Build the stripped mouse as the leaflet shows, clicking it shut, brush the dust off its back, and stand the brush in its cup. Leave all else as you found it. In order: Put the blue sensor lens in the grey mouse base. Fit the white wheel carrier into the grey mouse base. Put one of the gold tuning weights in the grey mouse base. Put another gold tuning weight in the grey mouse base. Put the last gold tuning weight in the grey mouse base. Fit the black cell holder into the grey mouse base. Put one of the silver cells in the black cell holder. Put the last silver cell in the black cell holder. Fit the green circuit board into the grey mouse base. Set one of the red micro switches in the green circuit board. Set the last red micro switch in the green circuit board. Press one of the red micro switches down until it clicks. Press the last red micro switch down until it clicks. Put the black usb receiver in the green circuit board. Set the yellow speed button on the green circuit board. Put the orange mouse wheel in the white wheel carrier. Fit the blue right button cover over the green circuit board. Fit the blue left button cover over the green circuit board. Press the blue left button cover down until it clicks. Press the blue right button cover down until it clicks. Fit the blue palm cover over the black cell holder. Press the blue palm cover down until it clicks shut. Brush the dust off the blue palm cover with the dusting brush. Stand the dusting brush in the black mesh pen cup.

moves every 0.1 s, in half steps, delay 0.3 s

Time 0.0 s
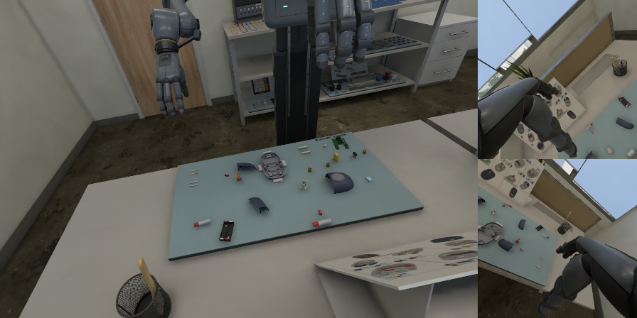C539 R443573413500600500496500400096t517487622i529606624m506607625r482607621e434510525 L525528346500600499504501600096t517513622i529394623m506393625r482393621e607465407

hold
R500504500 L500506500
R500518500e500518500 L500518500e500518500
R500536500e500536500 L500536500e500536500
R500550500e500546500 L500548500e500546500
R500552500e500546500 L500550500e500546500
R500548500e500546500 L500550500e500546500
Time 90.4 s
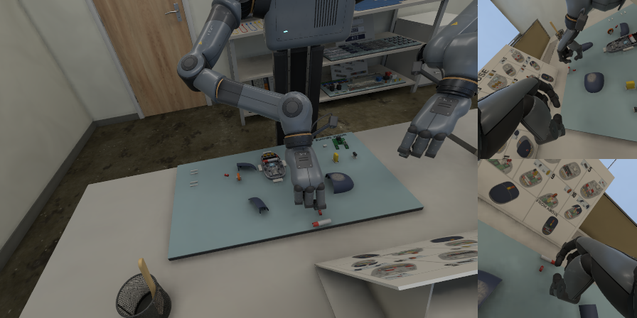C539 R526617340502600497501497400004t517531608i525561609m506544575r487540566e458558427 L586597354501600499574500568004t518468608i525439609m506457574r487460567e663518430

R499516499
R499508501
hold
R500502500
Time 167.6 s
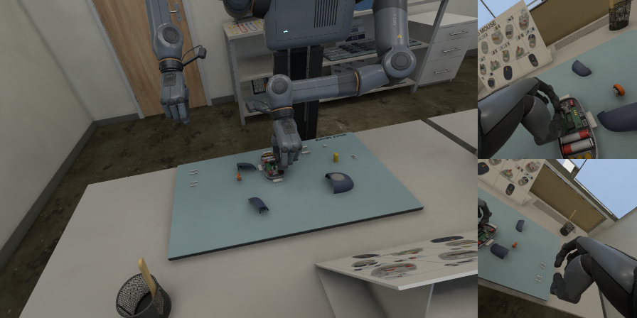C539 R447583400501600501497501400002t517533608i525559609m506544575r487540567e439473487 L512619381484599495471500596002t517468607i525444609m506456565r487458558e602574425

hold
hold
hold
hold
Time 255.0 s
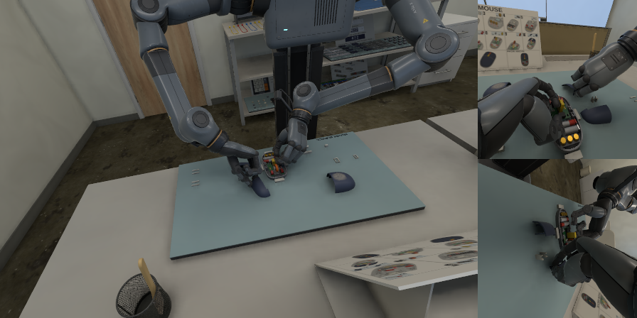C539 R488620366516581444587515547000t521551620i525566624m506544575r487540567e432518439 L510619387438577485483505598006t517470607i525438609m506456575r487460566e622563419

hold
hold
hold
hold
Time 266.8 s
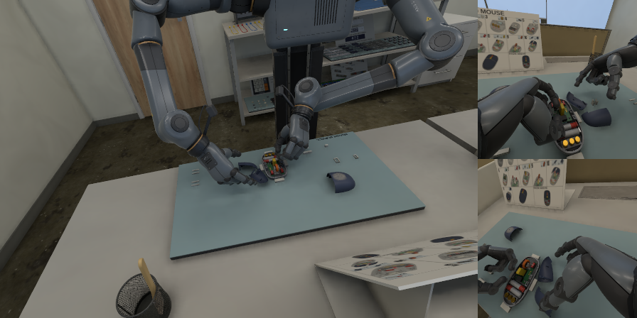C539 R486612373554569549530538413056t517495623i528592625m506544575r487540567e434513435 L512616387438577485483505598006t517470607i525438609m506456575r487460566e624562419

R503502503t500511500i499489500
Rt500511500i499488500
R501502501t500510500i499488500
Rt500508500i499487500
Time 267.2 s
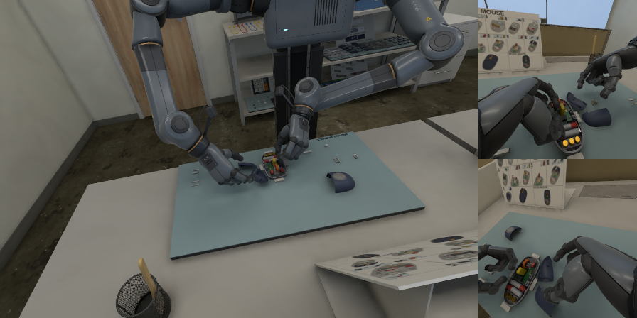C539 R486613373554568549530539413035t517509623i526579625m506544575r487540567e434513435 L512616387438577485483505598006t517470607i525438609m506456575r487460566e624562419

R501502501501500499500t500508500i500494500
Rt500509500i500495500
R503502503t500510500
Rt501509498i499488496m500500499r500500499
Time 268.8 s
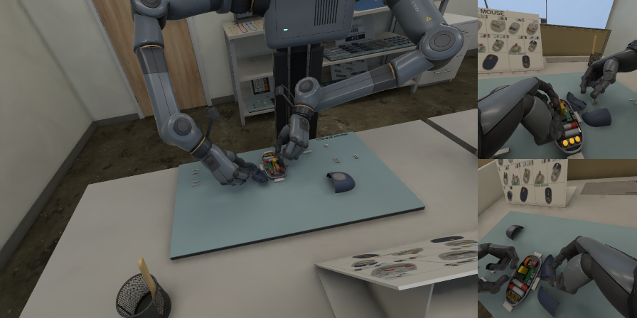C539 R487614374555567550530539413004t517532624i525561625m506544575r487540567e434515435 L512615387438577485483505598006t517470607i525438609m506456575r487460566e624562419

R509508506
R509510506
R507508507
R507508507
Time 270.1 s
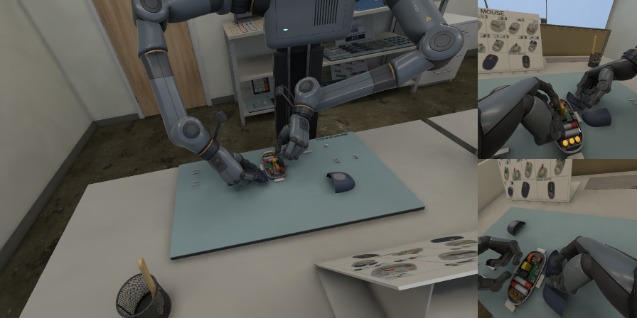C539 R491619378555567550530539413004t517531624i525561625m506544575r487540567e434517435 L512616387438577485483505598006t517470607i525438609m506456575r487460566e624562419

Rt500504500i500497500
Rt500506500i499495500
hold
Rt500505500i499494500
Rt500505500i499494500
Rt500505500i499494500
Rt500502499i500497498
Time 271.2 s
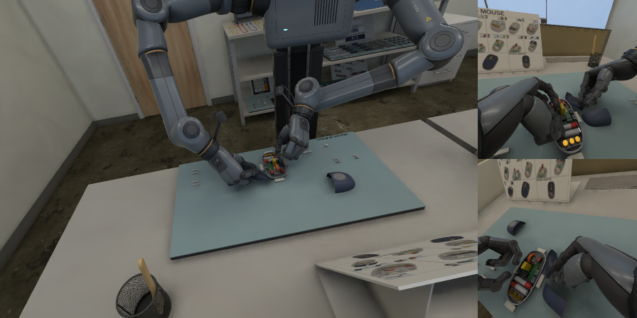C539 R491619378555567550530539413000t516539624i524553626m506544575r487540567e434517435 L512615387438577485483505598006t517470607i525438609m506456575r487460566e624562419

R501482501m500500497r500500497
R501482501m500500497
R500484500m500500497r500500497
R500488500
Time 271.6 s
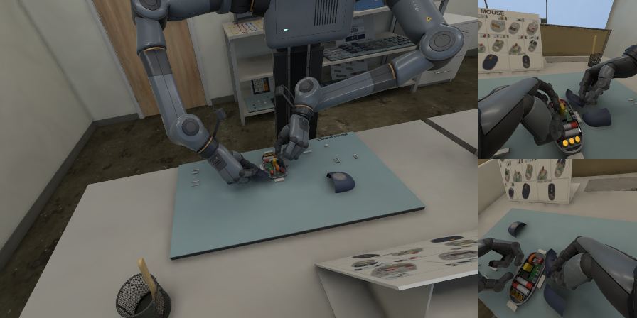C539 R491616378555567550530539413000t516539623i524552625m506544572r487540564e434515436 L512616387438577485483505598006t517470607i525438609m506456575r487460566e624562419

R500492500m500500497r500500497
hold
hold
Rm500500497r500501498
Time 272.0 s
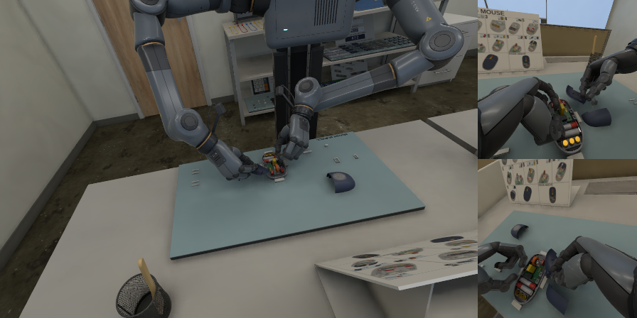C539 R491613378555567550530539413000t516539623i524552625m506544568r487540560e433513436 L512615387438577485483505598006t517470607i525438609m506456575r487460566e624562419

hold
hold
R499490501487500501500m500501499r500502499
R496478504475500506500
R489472509465500510500
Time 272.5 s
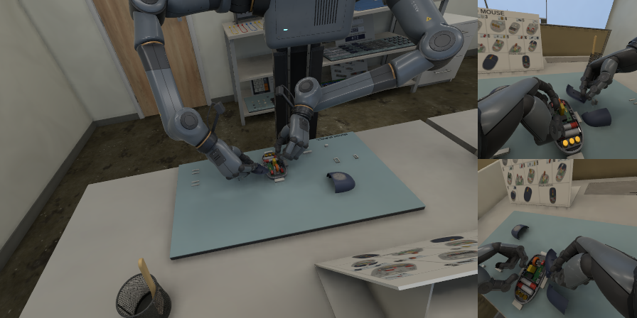C539 R491613378555567550530539413000t516539623i524552625m506544564r487541557e433513436 L512616387438577485483505598006t517470607i525438609m506456575r487460566e624562419

R486474509460502512500
R485480510463502512500
R483484509469502512500
R486488506475504511500
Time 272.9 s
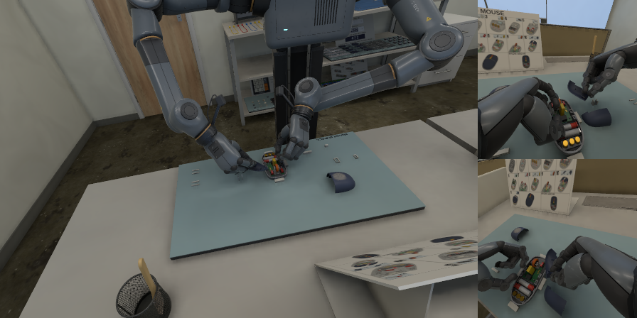C539 R490610378552576538529526408000t516539623i524552625m506545563r486543556e429510444 L512616387438577485483505598006t517470607i525438609m506456575r487460566e624562419

R489492506480504509500
R492494506483502506500
R490496504484502507500
R493498504487504507500
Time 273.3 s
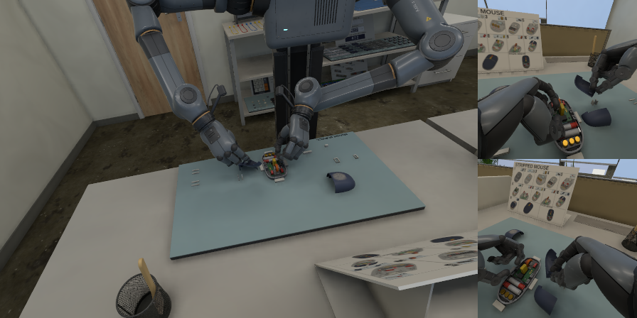C539 R486606379546587517526506404000t516539623i524552625m506545563r486543556e425510456 L512616387438577485483505598006t517470607i525438609m506456575r487460566e624562419

R493496504487504507500
R493498504487502507500
R492498506486502509500
R492496506485504510500
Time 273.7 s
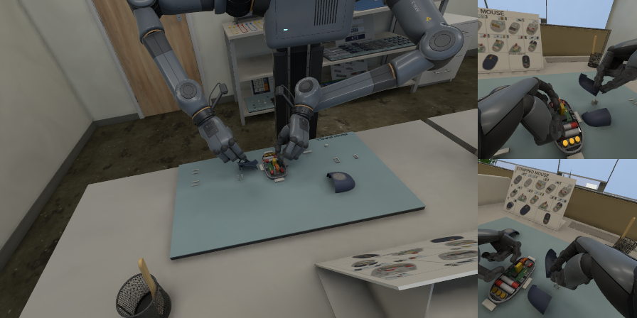C539 R484606379541591506524496403000t516539623i524552625m506545563r486543556e423512463 L512615387438577485483505598006t517470607i525438609m506456575r487460566e624562419

R489496506480504511500
R487496507477506514500
R483498509475508520500t503508498
R479498510472510523500
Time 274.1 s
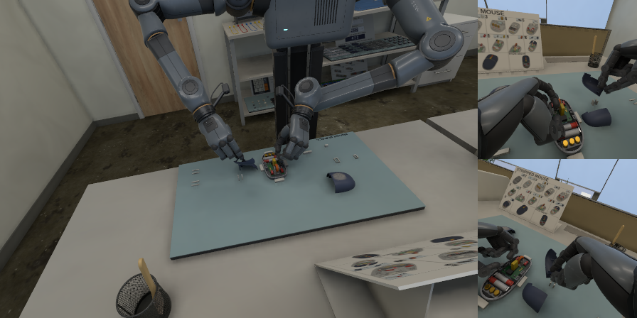C539 R482605380535593496522487403000t516539623i524552625m506545563r486543556e421517471 L512616387438577485483505598006t517470607i525438609m506456575r487460566e624562419

R476500510470512527500e510562569
R473502510470512530500e515560562
R475502509473512533500e517554551
R477504509475512534500e519550541
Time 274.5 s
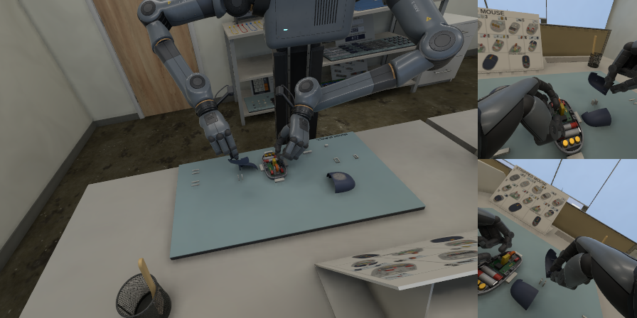C539 R477605381521595477519472406000t516540623i524552625m506545563r486543556e421526483 L512615387438577485483505598006t517470607i525438609m506456575r487460566e624562419

R479508510476510536500e520546534
R477512509478510537500e519542524
R479514507482508538500
R480516506483508540500
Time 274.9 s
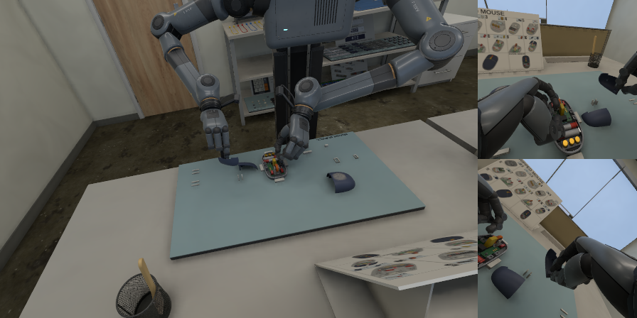C539 R470605383496590457519458411000t516540624i524553625m506545563r486543556e425538495 L512615387438577485483505598006t517470607i525438609m506456575r487460566e624562419

R482518507485508541500
R482524507488506541500
R484526504489504540500
R486528503490502541500
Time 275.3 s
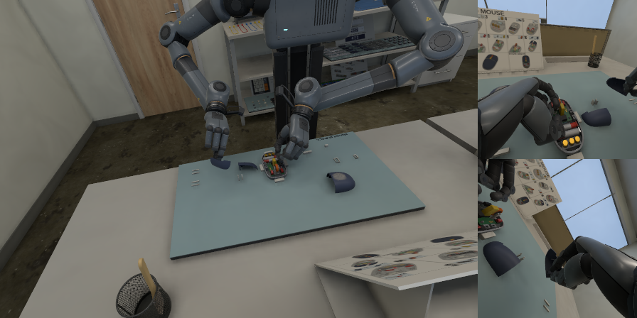C539 R465607384468578445527452416000t516540624i524553625m506545563r486543556e428546499 L512615387438577485483505598006t517470607i525438609m506456575r487460566e624562419

R489532503493500541500
R492532503495500534500
R497530503497500525500
R499518501499500516500
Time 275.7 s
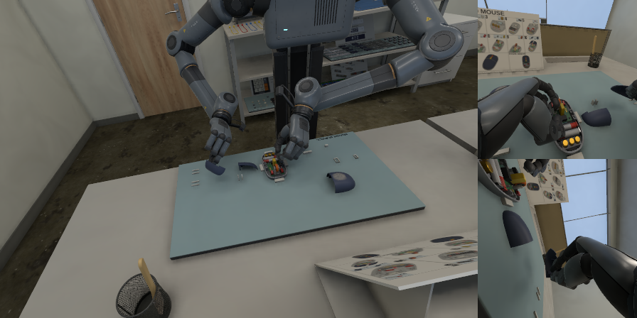C539 R460612385445559441539455420000t516540624i524553625m506545563r486543556e432554499 L512615387438577485483505598006t517470607i525438609m506456575r487460566e624562419

R499510501500500508500
hold
R500502500
R500500500500500500500
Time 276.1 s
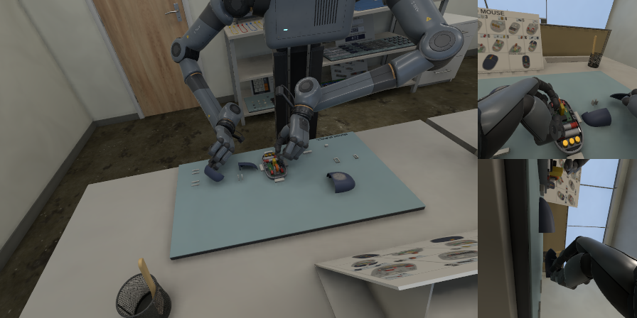C539 R459618385435545439547461421000t516540624i524553625m506545563r486543556e435559497 L512615387438577485483505598006t517470607i525438609m506456575r487460566e624562419

hold
hold
R500504500496498504500
R500508500493498507500
R501510499494500506500
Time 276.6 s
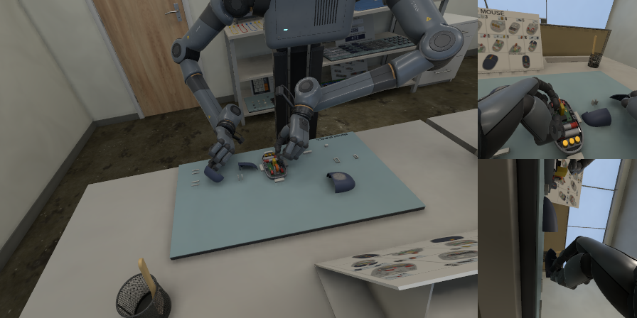C539 R458618385434544439548462421000t516540624i524553625m506545563r486543556e435559497 L512616387438577485483505598006t517470607i525438609m506456575r487460566e624562419

R500508500497500503500
R501506501
hold
hold
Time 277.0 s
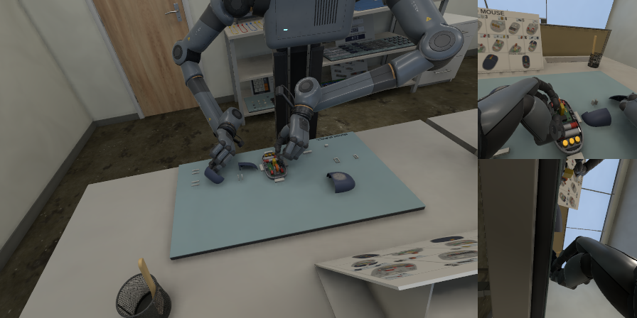C539 R459620385433539437550461423000t516540624i524553625m506545563r486543556e436561496 L512616387438577485483505598006t517470607i525438609m506456575r487460566e624562419

hold
Rt502504499i500497499
R500500500t500499500i500499500
Ri500501500
Rt500498500i500501500
Rt500498500i500502500
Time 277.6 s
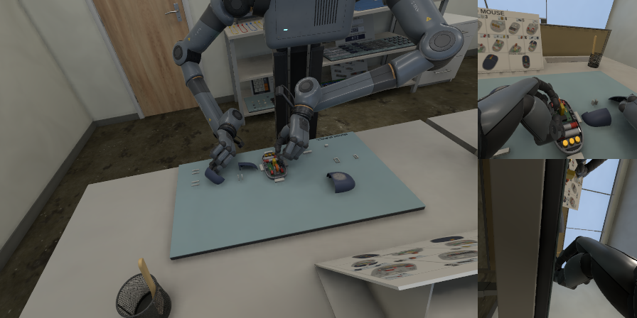C539 R459620385433539437550461423000t516540624i524553625m506545563r486543556e436561496 L512616387438577485483505598006t517470607i525438609m506456575r487460566e624562419

Rt500497500i500503500
Rt501494500i501506500m500499504r500498504
Rm500500506r500497506
Rm500500506r500498507
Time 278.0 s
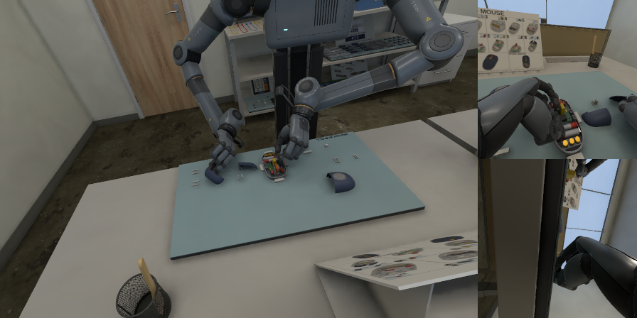C539 R459620385433539437550461423000t516538624i524555625m506545563r486543556e436561496 L512615387438577485483505598006t517470607i525438609m506456575r487460566e624562419

Rt500499500m500500506r500499506
R501502501m500500505r500500505
R503504503m500499505
R504504504
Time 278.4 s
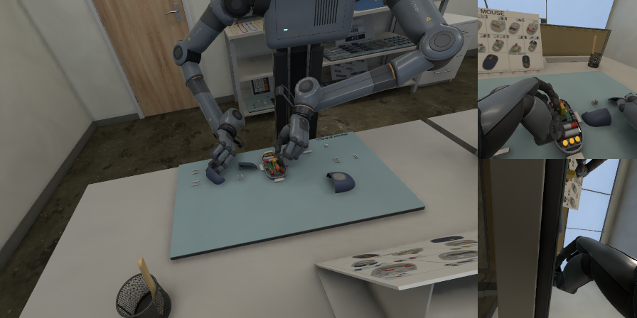C539 R459620385433539437550461423003t517532624i525560625m506545568r487540562e436561496 L512615387438577485483505598006t517470607i525438609m506456575r487460566e624562419

R509504506
R511502508
R514500511
R517498514
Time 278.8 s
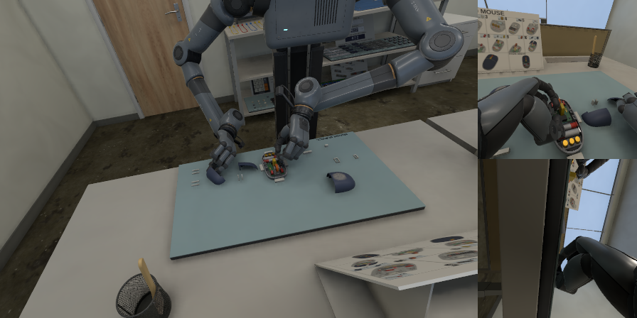C539 R459621386433539437550461423003t517532624i525561625m506544574r487540566e436562496 L512615387438577485483505598006t517470607i525438609m506456575r487460566e624562419

R518494515
R520488514e499496504
R518480513
R514472511
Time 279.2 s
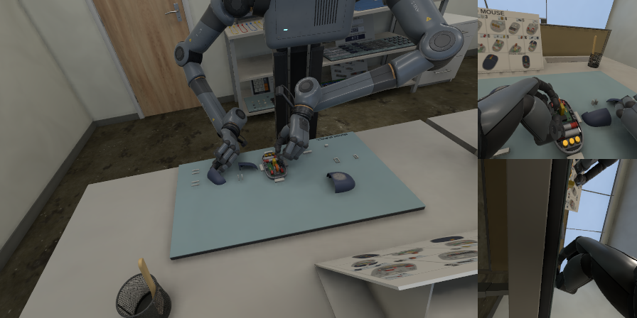C539 R462621388433539437550462423003t517532624i525561625m506543575r487540566e437562497 L512616387438577485483505598006t517470607i525438609m506456575r487460566e624562419

R511468511
R509470508
R507476504
R504484501
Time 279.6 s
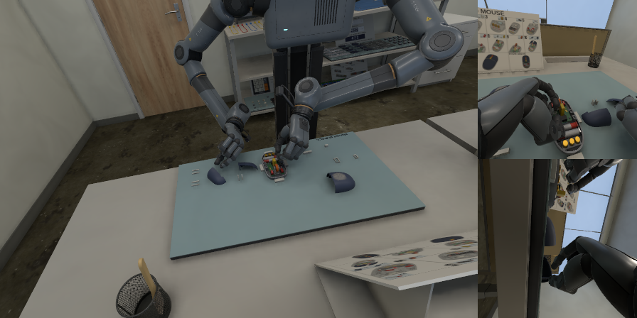C539 R466617391433539437550462423003t517532624i525561625m506543575r487540566e437561499 L512616387438577485483505598006t517470607i525438609m506456575r487460566e624562419

hold
R500496500
hold
R500500500
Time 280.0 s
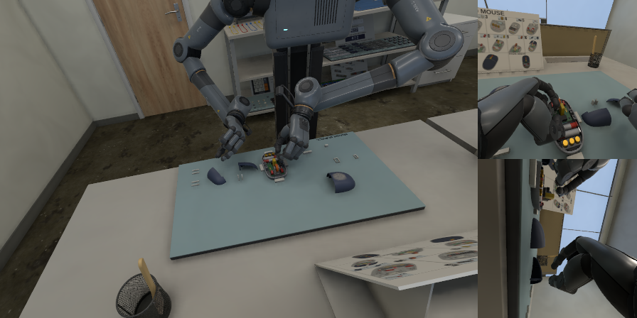C539 R467612392433539437551462423003t517532624i525561625m506543575r487540566e436559501 L512616387438577485483505598006t517470607i525438609m506456575r487460566e624562419

hold
hold
R497490497511498500500
R491482494524496498500
R487476493534488497500
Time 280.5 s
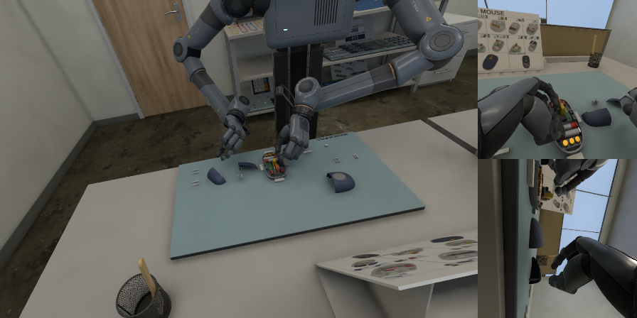C539 R467612392433539437551461423003t517532624i525561625m506543575r487540566e436559501 L512615387438577485483505598006t517470607i525438609m506456575r487460566e624562419

R487472493540480494500
R486472492542470491500e445382468
R483478492545464488500e447354451
R484482490541464487500e466362449
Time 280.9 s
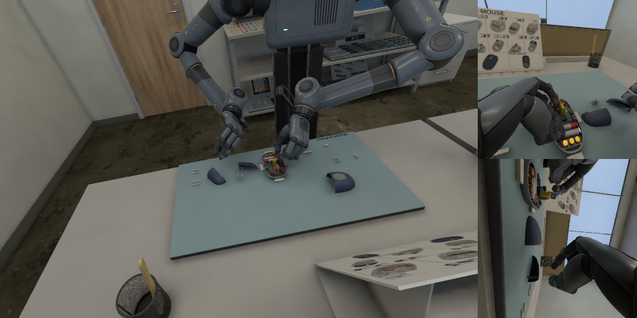C539 R466609391436549441554473420003t517532624i525561625m506543575r487540566e432552501 L512615387438577485483505598006t517470607i525438609m506456575r487460566e624562419

R487484490538466487500e486386458 Le500500500
R487488493532466487500e496418470
R487490493530464487500
R484494493528462486500
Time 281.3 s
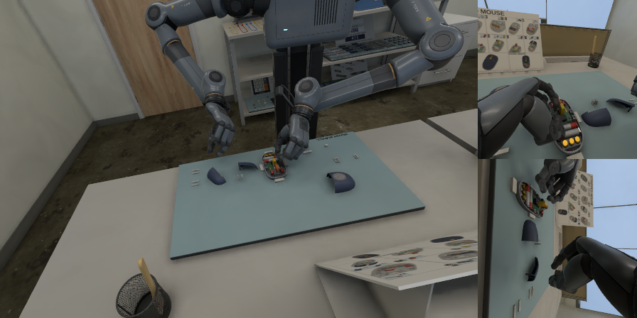C539 R463604389455571446571492430003t517532624i525561625m506543575r487540566e422525492 L511615387438577485483505598006t517470607i525438609m506456575r487460566e624562419

R484494490527460484500
R484494490525460486500
R484494490524458487500
R484496490521456487500
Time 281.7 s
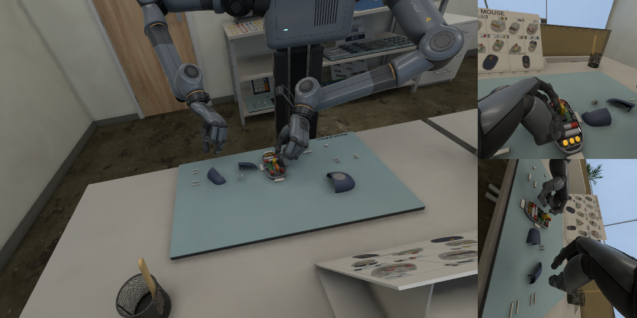C539 R461603388476586455587498450003t517532624i525561625m506543575r487540566e422512487 L512615387438577485483505598006t517470607i525438609m506456575r487460566e624562419

R486500492520452486500
R484504493517448486500
R486506492514444486500
R487510490510440487500
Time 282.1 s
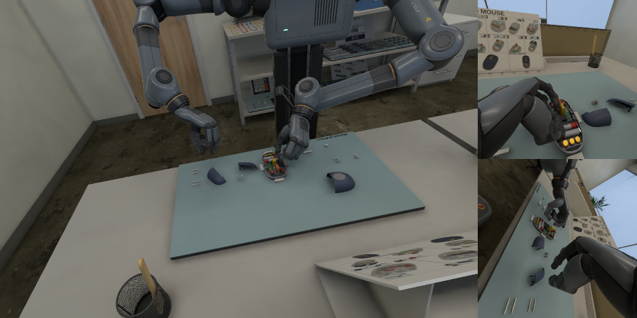C539 R459601386498594466598494479003t517532624i525561625m506543575r487540566e421516479 L512615387438577485483505598006t517470607i525438609m506456575r487460566e624562419

R487512490504438490500
R489516492496438493500
R489520494487438496500
R490526496479442499500
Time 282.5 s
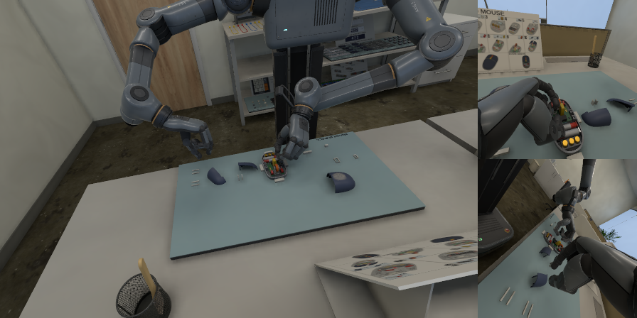C539 R456602384520596478597484518003t517532624i525561625m506543575r487540566e423531467 L511615387438577485483505598006t517470607i525438609m506456575r487460566e624562419

R491532497469450503500
R496536501459466504500
R499536504453480505500
R499526507460492503500
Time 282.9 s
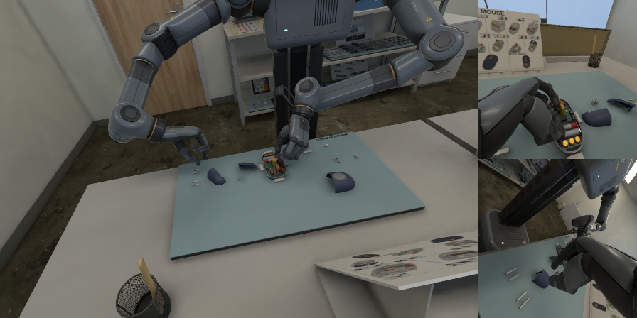C539 R454606383533593482578484560003t517532624i525561625m506543575r487540566e428539454 L512616387438577485483505598006t517470607i525438609m506456575r487460566e624562419

R500514506470498502500
R501506501482500502500
R500504500492502500500
hold
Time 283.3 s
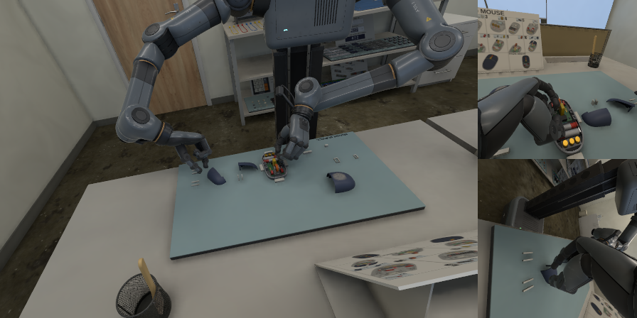C539 R454613383535585461567507574003t517532624i525561625m506543575r487540566e426539461 L512615387438577485483505598006t517470607i525438609m506456575r487460566e624562419

R501500501499500499500
hold
hold
hold
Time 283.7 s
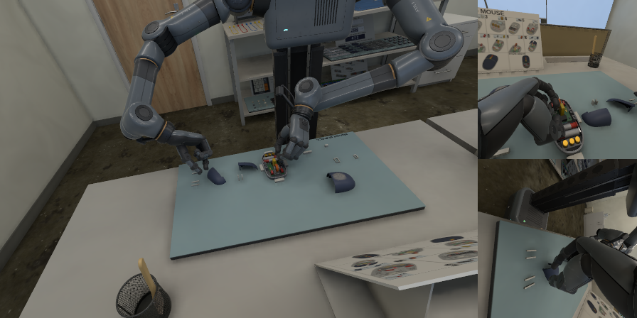C539 R454614383535581453567513573003t517532624i525561625m506543575r487540566e425539464 L512616387438577485483505598006t517470607i525438609m506456575r487460566e624562419

Rt500504500i501506500
hold
hold
R500500500
hold
